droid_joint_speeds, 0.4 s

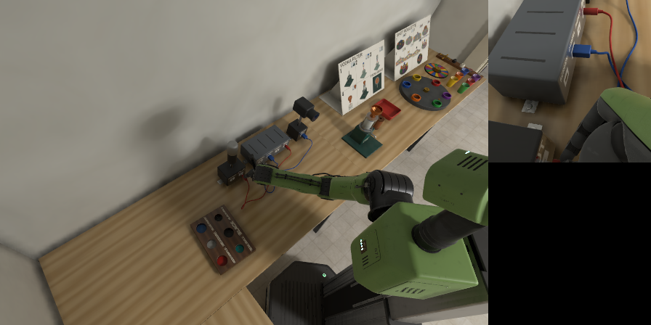R joints 7 28 103 -102 154, 471 -413 52, 65 -14 -75, -65 -60 -46, 0, tips 13 42 122, 17 53 125, 7 45 63, -10 43 56. Torso joints 773. Base. Camera 474 263 1130, 1 -57 -82, -99 -11 6

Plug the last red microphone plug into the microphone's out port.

[0.03, 0.00, -0.05, 0.01, -0.04, 0.99, -0.006, -0.004, 0.002, 0.001, 0.002, 0.000, 0.000, 0.000, 0.000, 0.000, 0.000, 0.000, -0.001, 0.000, 0.000, 0.000]
